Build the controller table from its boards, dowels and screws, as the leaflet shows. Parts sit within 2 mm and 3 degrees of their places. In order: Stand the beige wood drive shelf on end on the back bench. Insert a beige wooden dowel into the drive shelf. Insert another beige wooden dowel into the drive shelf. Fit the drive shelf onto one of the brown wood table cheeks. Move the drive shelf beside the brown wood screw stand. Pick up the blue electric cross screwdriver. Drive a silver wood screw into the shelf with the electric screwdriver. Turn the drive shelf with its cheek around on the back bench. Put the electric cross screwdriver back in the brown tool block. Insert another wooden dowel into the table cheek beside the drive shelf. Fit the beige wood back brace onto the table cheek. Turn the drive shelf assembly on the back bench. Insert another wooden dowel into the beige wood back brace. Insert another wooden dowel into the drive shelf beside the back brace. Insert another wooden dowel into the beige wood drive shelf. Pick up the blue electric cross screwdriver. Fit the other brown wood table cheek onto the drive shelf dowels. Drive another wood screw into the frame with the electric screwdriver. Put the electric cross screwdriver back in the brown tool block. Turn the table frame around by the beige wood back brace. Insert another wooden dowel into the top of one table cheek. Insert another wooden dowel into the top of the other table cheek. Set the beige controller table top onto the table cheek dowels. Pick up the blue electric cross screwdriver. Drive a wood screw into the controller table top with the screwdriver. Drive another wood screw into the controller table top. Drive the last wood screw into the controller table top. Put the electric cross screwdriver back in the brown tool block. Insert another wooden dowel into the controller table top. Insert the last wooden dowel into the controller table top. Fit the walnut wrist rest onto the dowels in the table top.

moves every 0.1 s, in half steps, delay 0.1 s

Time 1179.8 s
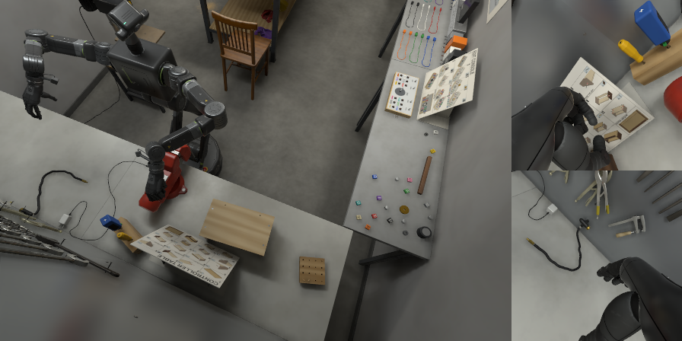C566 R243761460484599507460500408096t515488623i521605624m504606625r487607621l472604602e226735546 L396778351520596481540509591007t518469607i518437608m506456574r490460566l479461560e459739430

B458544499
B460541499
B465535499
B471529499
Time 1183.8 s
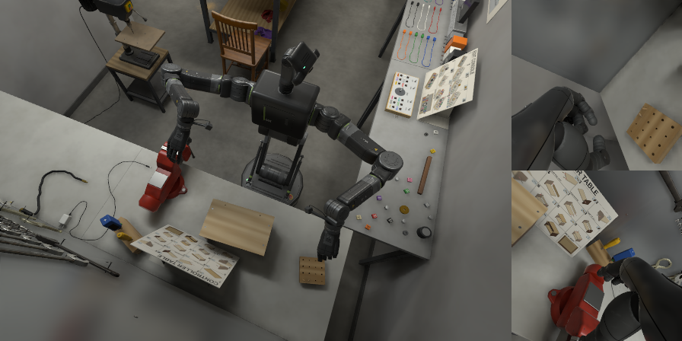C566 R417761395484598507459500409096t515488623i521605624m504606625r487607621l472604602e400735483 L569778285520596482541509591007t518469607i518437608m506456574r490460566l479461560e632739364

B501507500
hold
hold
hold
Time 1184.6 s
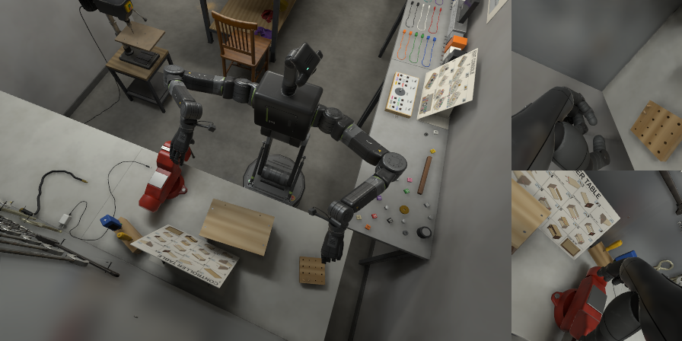C566 R420761394484599507459500409096t515488623i521605624m504606625r487607621l472604602e403735480 L571778284520596481541509591007t518469607i518437608m506456574r490460566l479461560e635739362

hold
hold
hold
hold
hold
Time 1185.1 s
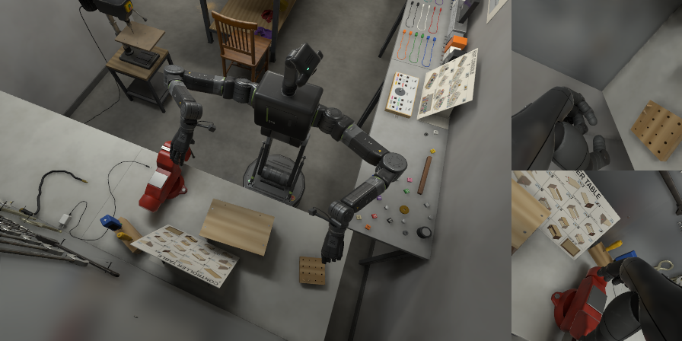C566 R420761393484599507459500409096t515488623i521605624m504606625r487607621l472604602e403735480 L572778284520596481541509591007t518469607i518437608m506456574r490460566l479461560e635739362

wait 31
L500500500t500499500
L496506490500498500500t500498499i500502499r500500499l500500499
L491518479501494501500t500495498i501505498m500500498r500500498l500500498
L485542467501494501500t500498499i500502499m500500499r500500499l500501500
L483564459500494500500t500501501i500499501m500500501r500500501
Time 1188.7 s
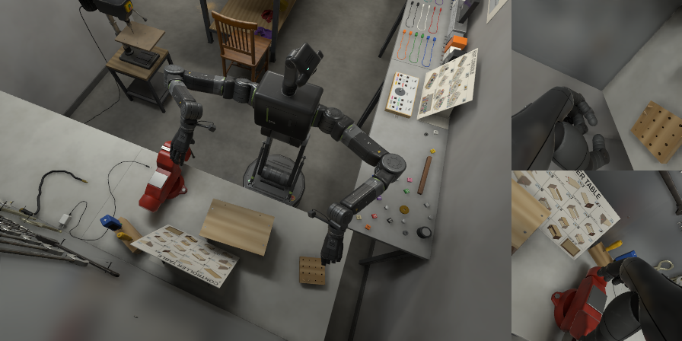C566 R420761394484599507459500409096t515488623i521605624m504606625r487607621l472604602e403735480 L571780282520596482539509592004t518467606i518439607m506456574r490460565l478460559e633739361

L481582454500494500500m500500501
L481586454m500500501
L481588457497496500500e455530473
L483590459497496500500e453530476
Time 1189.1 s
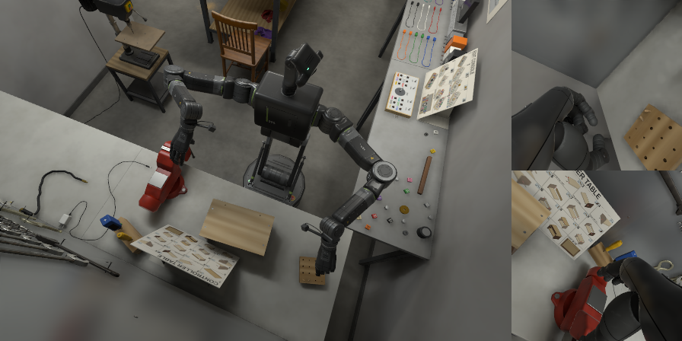C566 R420761393484599507459500409096t515488623i521605624m504606625r487607621l472604602e403735480 L567796272520597484536508593005t518468607i518438608m506456574r490460566l478461560e625744355

L483590461497496500500e447532476
L484594466499496499500e447544479
L485588470497496500500e447542482
L489584477499496499500e452546487
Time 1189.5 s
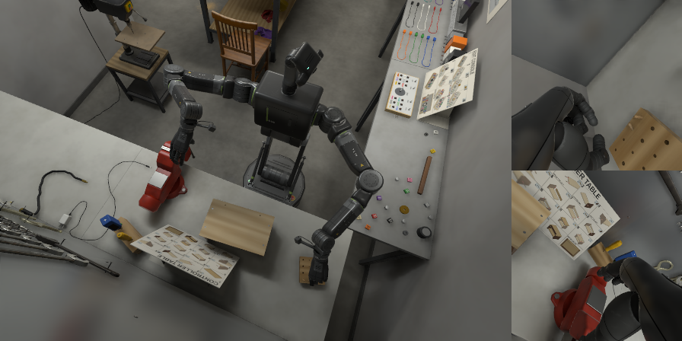C566 R420761393484599507459500409096t515488623i521605624m504606625r487607621l472604602e403734481 L563815264522596484533508594005t518468607i518438608m506456574r490460566l478461560e614751350

L493556484497496500500e465532492
L496544493
L499518496
L500504500
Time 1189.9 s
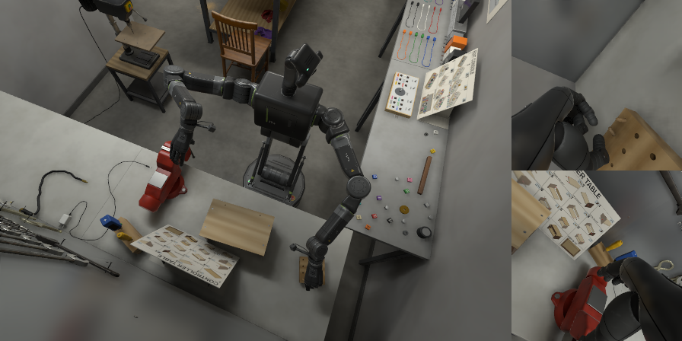C566 R420761393484599507459500409096t515488623i521605624m504606625r487607621l472604602e403735481 L562829260523596484530509595005t518468607i518438608m506456574r490460566l478461560e606759348

hold
hold
hold
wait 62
L501502499507500490500
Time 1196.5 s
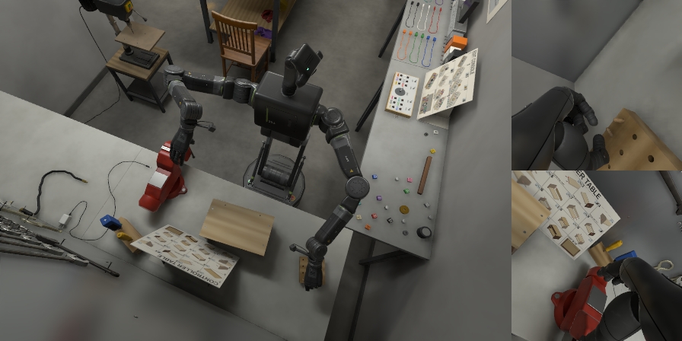C566 R420761393484599507459500409096t515488623i521605624m504606625r487607621l472604602e403735481 L561830259522596484530509595005t518468607i518438608m506456574r490460566l478461560e606759348

L500506497516498479500
L496510496522500474500
L496512496522500471500
L499514496521500472500
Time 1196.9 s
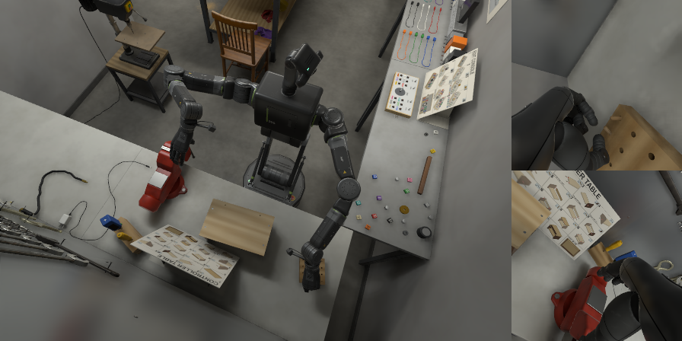C566 R420761393484599507459500409096t515488623i521605624m504606625r487607621l472604602e403735480 L562832259536593495530493595005t518468607i518438608m506456574r490460566l478461560e597760346

L499514499518500478500
L501518501510500488500
L503520503503500494500
L504512502
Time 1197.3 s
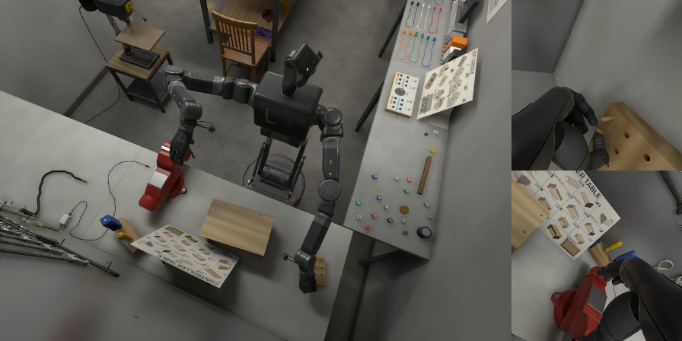C566 R419761393484599507459500409096t515488623i521605624m504606625r487607621l472604602e403735481 L562836259548588505528479594005t518468607i518438608m506456574r490460566l478461560e579765347

hold
hold
hold
Li499499502
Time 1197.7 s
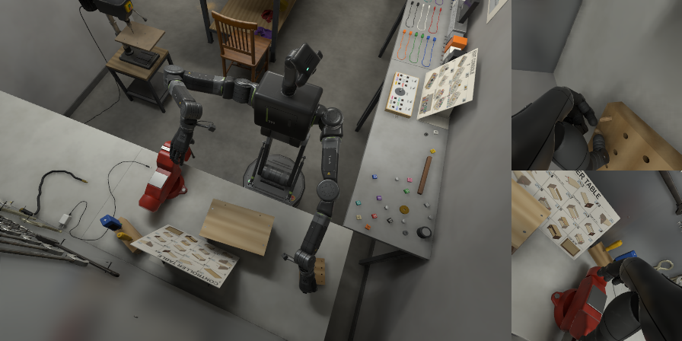C566 R420761394484599507459500409096t515488623i521605624m504606625r487607621l472604602e403735481 L562836258548588504528480594005t518468607i518439607m506456574r490460566l478461560e577766347

hold
hold
Li499498503
Lt500495500i500503502
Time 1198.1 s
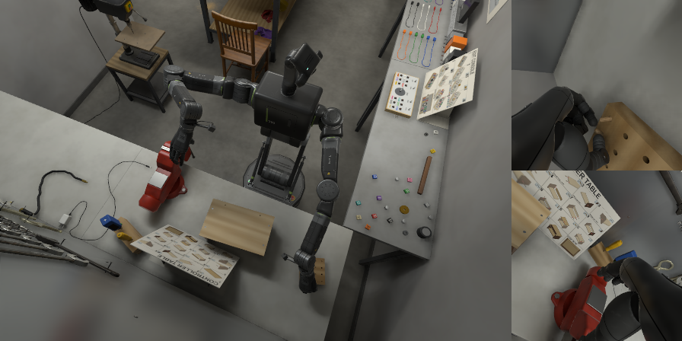C566 R419761394484599507459500409096t515488623i521605624m504606625r487607621l472604602e403735480 L562836258548588504528480594005t518468607i518439607m506457574r490460566l478461560e577766347

Li500504501
Li501504501
Lt500502499i501505500
Lt500502499i500505500
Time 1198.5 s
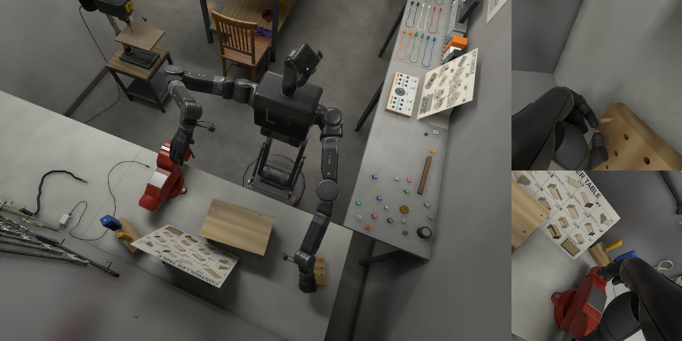C566 R419761393484599507459500409096t515488623i521605624m504606625r487607621l472604602e403735480 L562836258548588504528480594000t517465607i519442608m506457574r490460566l478461560e577766347

Li500505500
Lt500501500
Lt500499500i500500501
Lt500497499i500502499m500500499r500500499l501499499
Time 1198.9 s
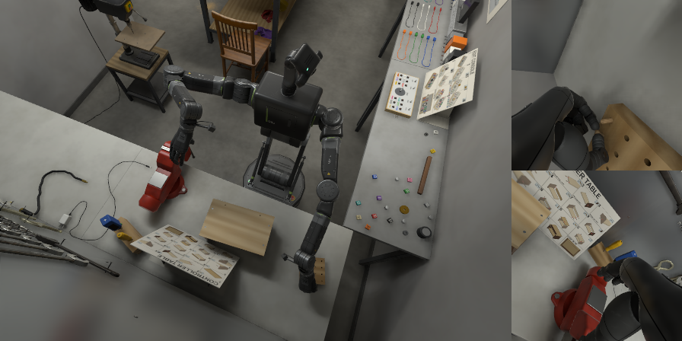C566 R419761393484599507459500409096t515488623i521605624m504606625r487607621l472604602e403735481 L561836258548588504528480594000t517467606i519446607m506457574r490460566l478461560e577766347

Lt501494498i501504498m500500497r500500497l501500497
Lt501494497i501505497l501500497
Lt501494497i501505498m500500497r500500497l501500497
L501502501m500500497r500500497l501499497
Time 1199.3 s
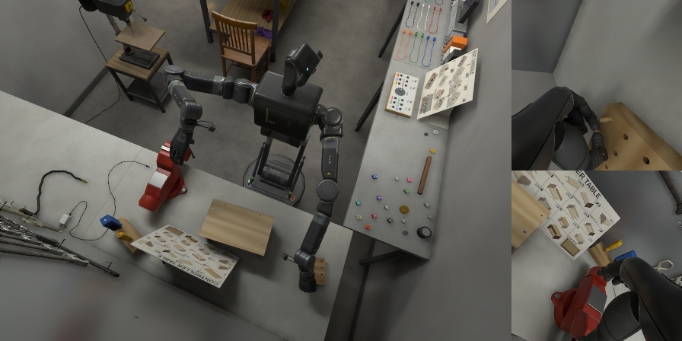C566 R420761394484599507459500409096t515488623i521605624m504606625r487607621l472604602e403735481 L562836259548588505528480594000t517465605i519448606m506457571r490460563l479461557e577766347

L497496500t501494498m500500497r500500497
L496492498m500500497r500500497l500500498
L494488497i500503499m500500497r500500497l500500498
L497488497t501495498i500502500m500500497l500500498
